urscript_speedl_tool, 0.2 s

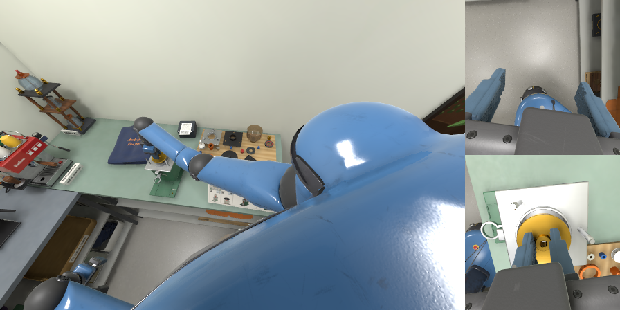R -399 670 470, -17 98 5, 4 -4 100, 21. L -517 716 -38, -32 94 12, 37 1 93, 94. Base. Head -38 55. Camera 1693, 0 82 57, 100 0 0

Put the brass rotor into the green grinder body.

speedl(in_tool([-0.008, -0.009, 0.027, 0.00, 0.00, 0.00]), a=5) # right
rq_move(227) # right
speedl(in_tool([0.000, 0.000, 0.000, 0.00, 0.00, 0.00]), a=5) # left
rq_move(0) # left
set_base([0.000, 0.000, 0.00])
set_head([0.00, 0.00])
